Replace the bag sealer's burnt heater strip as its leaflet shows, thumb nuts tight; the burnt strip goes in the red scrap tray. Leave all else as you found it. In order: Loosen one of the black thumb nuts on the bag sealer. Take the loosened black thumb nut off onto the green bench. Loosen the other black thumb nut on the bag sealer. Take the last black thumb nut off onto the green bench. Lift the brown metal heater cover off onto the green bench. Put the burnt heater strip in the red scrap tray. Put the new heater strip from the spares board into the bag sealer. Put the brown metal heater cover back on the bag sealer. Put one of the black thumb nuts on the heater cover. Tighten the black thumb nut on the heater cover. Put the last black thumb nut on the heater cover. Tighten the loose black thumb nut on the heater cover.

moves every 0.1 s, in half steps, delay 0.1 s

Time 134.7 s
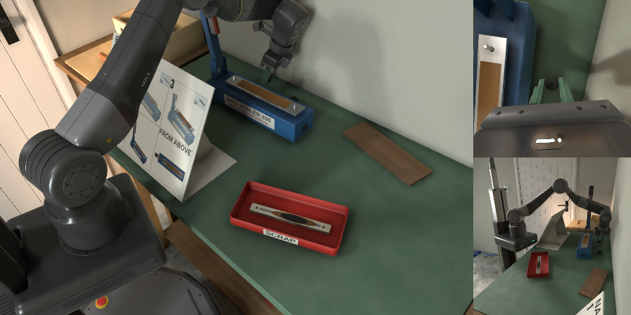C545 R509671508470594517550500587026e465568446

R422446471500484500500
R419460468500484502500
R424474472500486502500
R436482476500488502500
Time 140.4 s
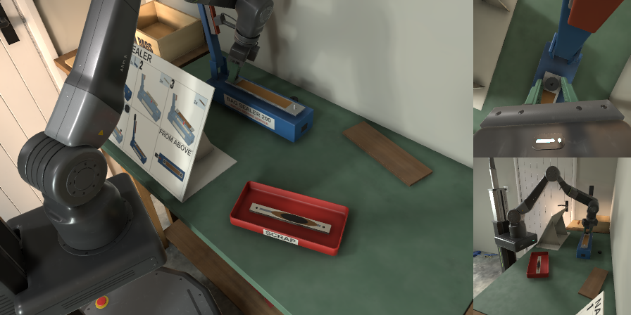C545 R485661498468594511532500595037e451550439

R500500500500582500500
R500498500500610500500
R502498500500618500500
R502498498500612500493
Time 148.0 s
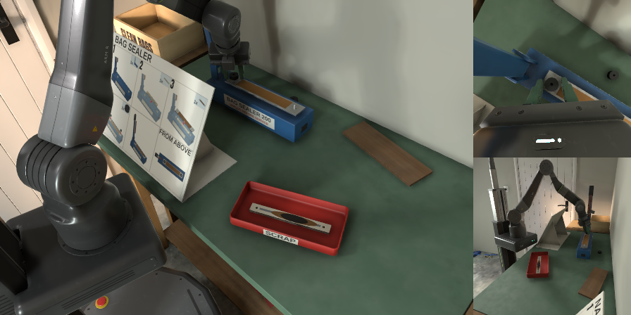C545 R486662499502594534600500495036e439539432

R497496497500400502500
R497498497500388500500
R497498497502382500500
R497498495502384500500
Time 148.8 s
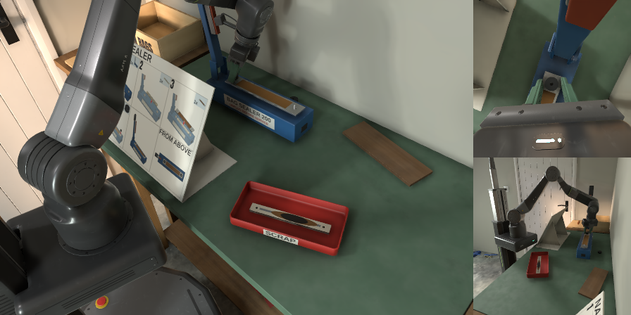C545 R485662498468594511532500595036e451550439

R500500498500534500500
R500498498500584500500
R502498500500612500500
R502498500500618500500
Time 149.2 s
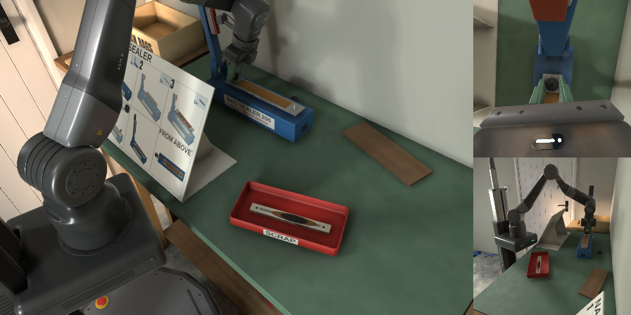C545 R485662498474594523566500575027e450547437

R502498498500612500493
R502498498500602500500
R502498498500594500500
R502498498500584500500
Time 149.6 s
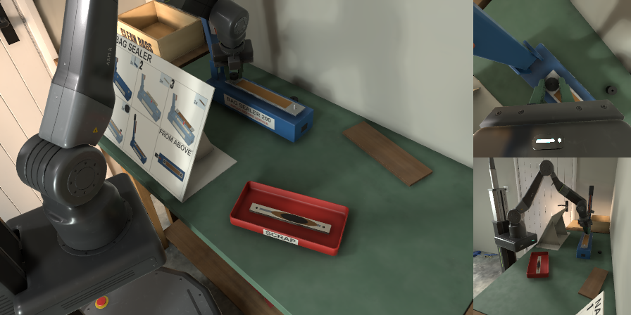C545 R485662499499594534600500503027e442540432

R501498496500578500500
R501498496500570500500
R500498498502546500500
R500498498502520500510
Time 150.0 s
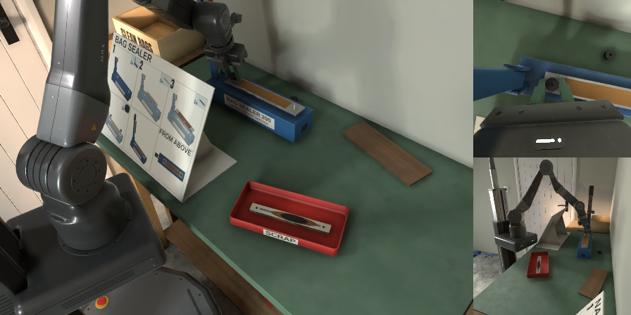C545 R486662499517594529587499451027e436538433

R500498498500506500500
R500498498500496500500
R498498498500466502500
R498498498500438502500
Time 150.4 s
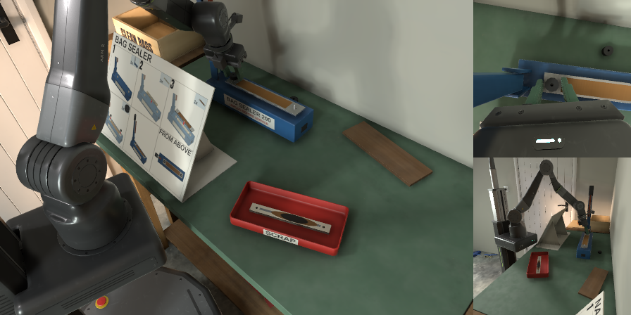C545 R486662499517594529587499451037e435538434

R498498498502424500500
R497500497502418500500
R497498497500412500500
R497498497500402500500
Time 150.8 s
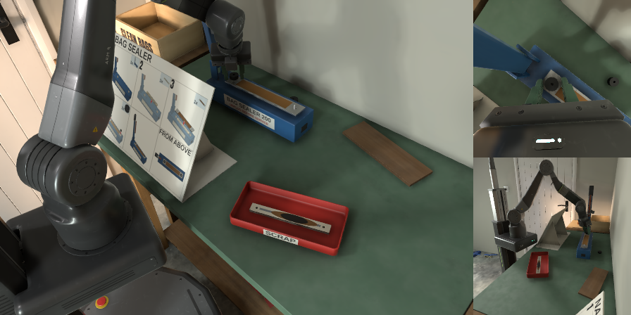C545 R485662499498594534600500506037e441539432

R497498497500392500500
R497498497500384500500
R497498497500382500500
R499498496500402500500
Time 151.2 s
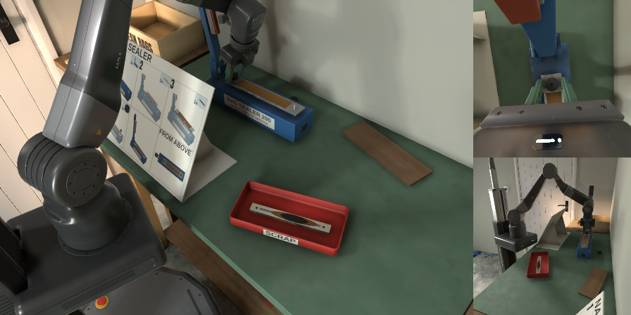C545 R485662499474594521564500577037e448545435

R499498496502446500500
R499498496502480500484
R499498496
R498498498500522500500
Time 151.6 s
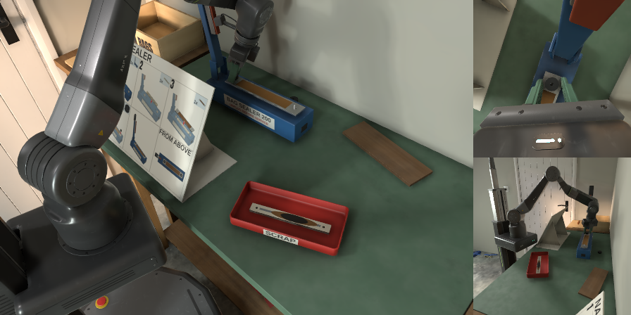C545 R485662498468594511532500595037e451550439

R500498500500568500500
R500498500500604500500
R502500500500618500500
R502498500500614500493
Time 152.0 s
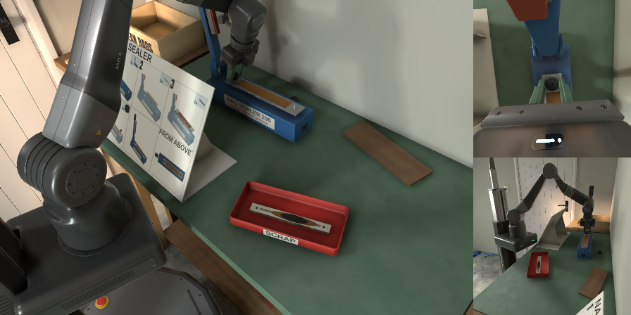C545 R485662498479594527577500563026e449545435

R502498498500604502504
R502498498500596502500
R502498498500588500500
R502498498500580500500
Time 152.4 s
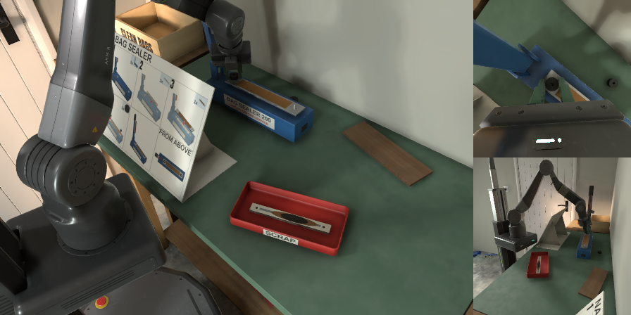C545 R485662499503594534600500491026e441539432

R500498498500574502500
R500498498500552500500
R500498498502526500510
R500498498502510500500
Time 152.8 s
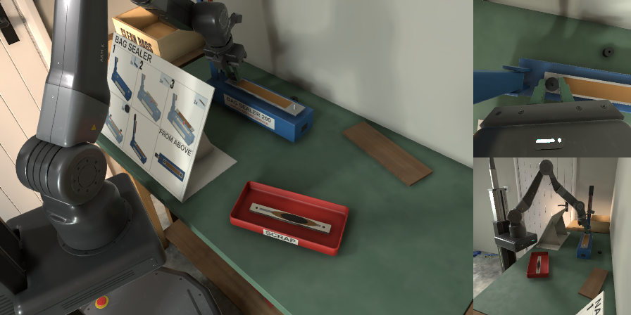C545 R486662499518594529586499449036e435538433

R498500498500502500500
R498500498500476500500
R498498498500444500500
R498498498500426500500
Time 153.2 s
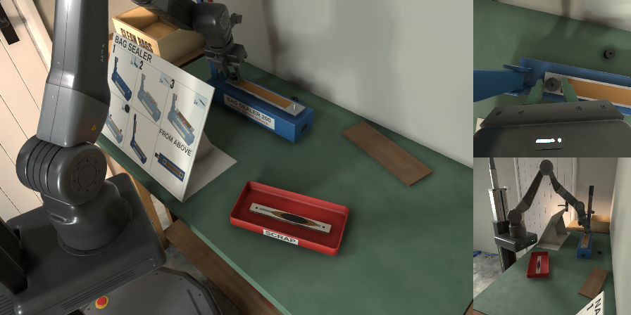C545 R486662499515594531591500458036e436538433

R498498498500418500500
R497498497500414502500
R497496497500408500500
R497498497500396500500
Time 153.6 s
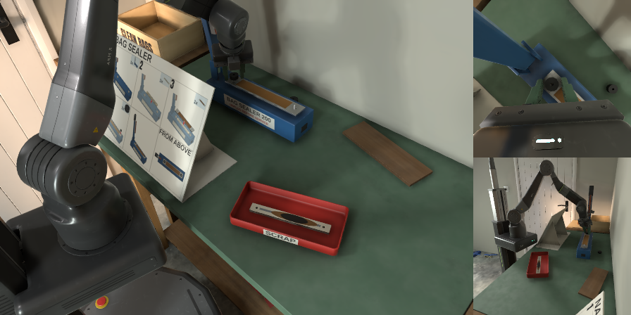C545 R485662499494594533598500518036e442540432

R497498497500386500500
R497498495500382500500
R497498495500392500500
R499498496500432500500
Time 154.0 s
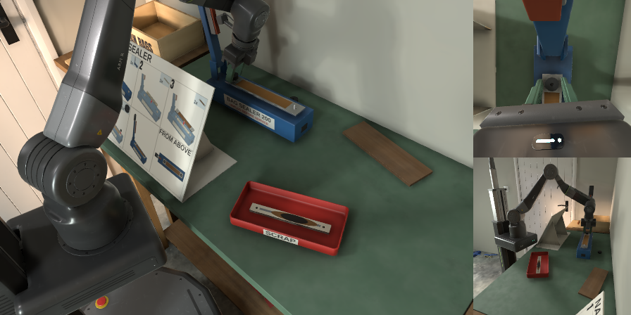C545 R485662498471594518552500585036e449546436

R498498498500472500484
R499498496500492500500
hold
hold
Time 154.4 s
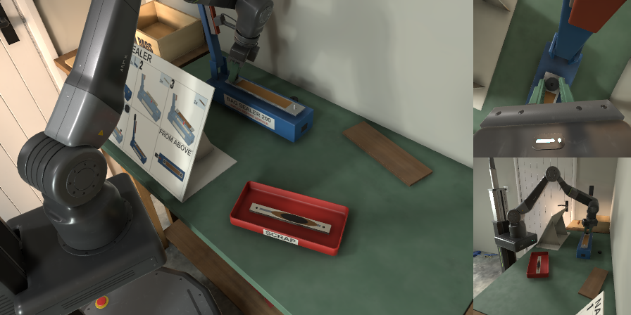C545 R485662498468594510532500595027e451550439

hold
R500500498500500500493
R500500498500500500504
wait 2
R500500498500548500500
R502500500500598500500
R502500500500618500500
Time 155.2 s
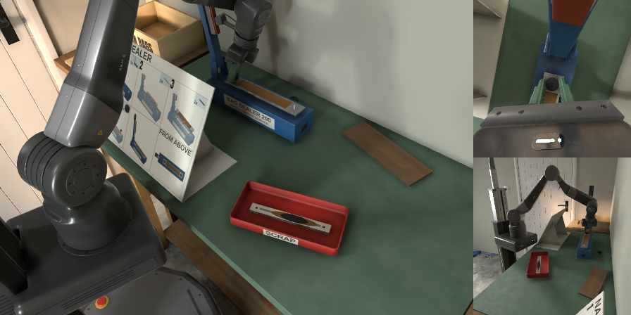C545 R485662498471594518554500584026e450548438

R502500498500618500500
R502500498500610500500
R502500498500598500500
R502500498500590502500
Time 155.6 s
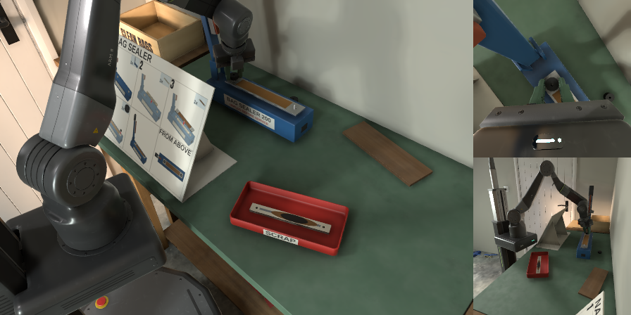C545 R485662499495594534599500515026e444541432

R502500498500582502500
R502500498500578500500
R500500498500564500500
R500500498500536500500
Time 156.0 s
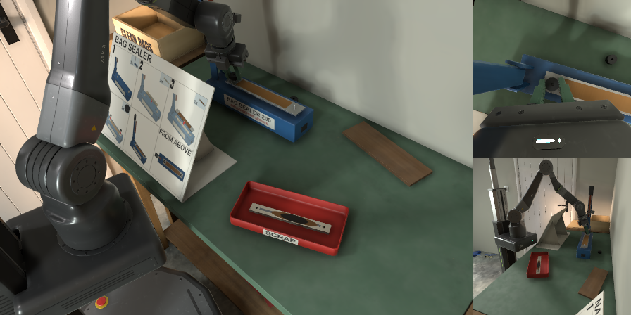C545 R486662499515594530590500456026e437538433

R500500498500514500510
hold
R500500498500488500500
R500500498500456500500
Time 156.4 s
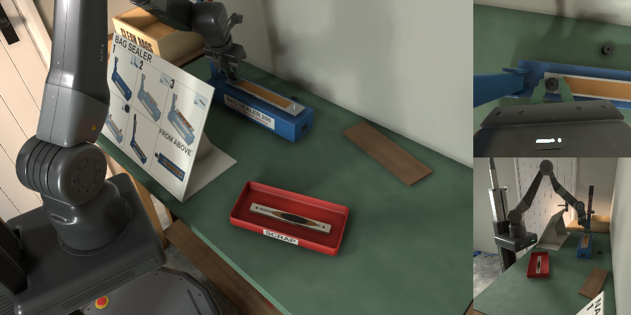C545 R486662499518594529585500447034e435538434

R498498498500432500500
R498496498500422502500
R497496497500416502500
R497498497502410500500
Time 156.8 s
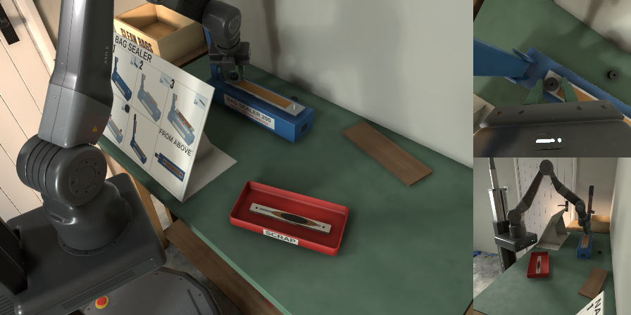C545 R486662499502594533600500494036e440539432

R497498497502400500500
R497498497500388500500
R497498497500382500500
R497498495500382500500
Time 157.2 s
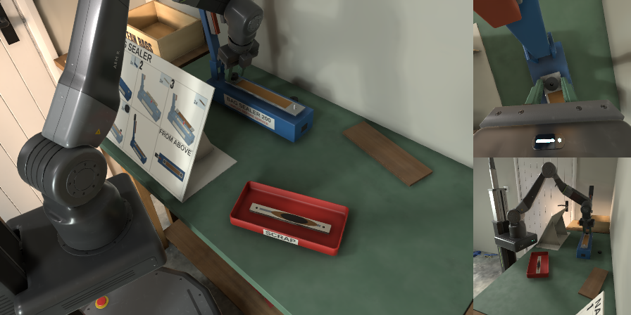C545 R485662499477594525575500566036e447544434

R499498496500414500500
R499500496500460500484
R499498496500488500500
hold
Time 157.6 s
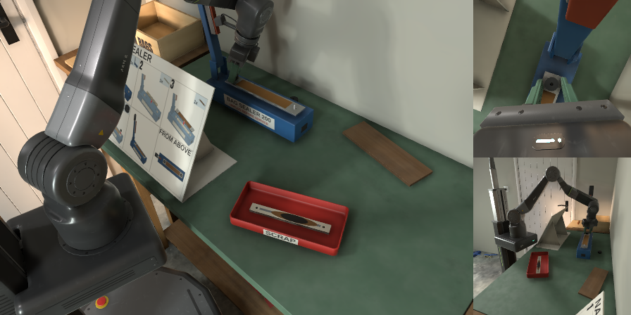C545 R485662498468594511533500595036e451550439

R498498500500534500500
R500500500500584500500
R500500500500612500500
R502500500500618500493
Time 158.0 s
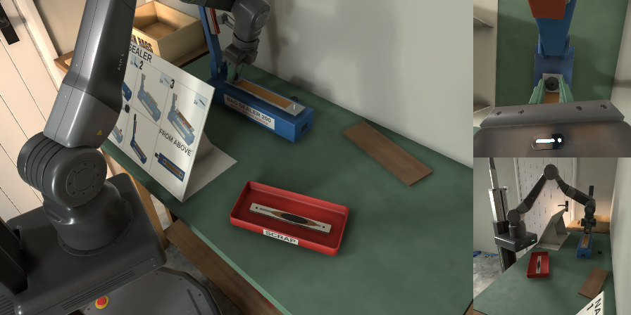C545 R485662498474594522567500575027e450547437

R502500500500612500500
R502500500500602500500
R502500498500592500500
R502500498500584500500
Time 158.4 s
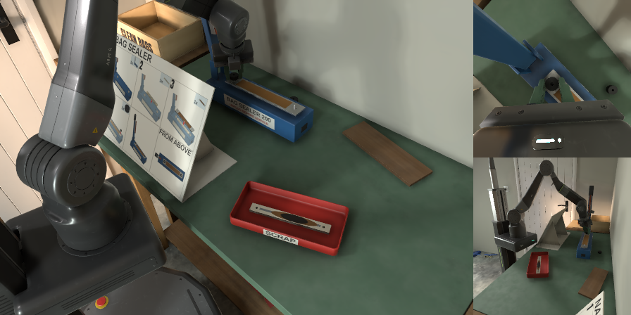C545 R485662499499594534600500503027e442540432

R502500498500578500500
R502500498500570500500
R500500498500544500500
R500500498500520500510
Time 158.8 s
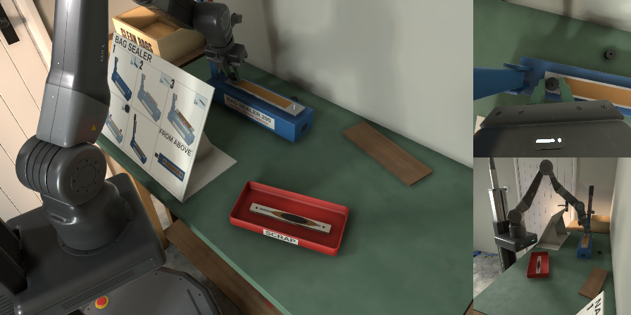C545 R486662498517594529587500451027e436538433

hold
R500500498500494500500
R500500498500466500500
R500498498500438500500
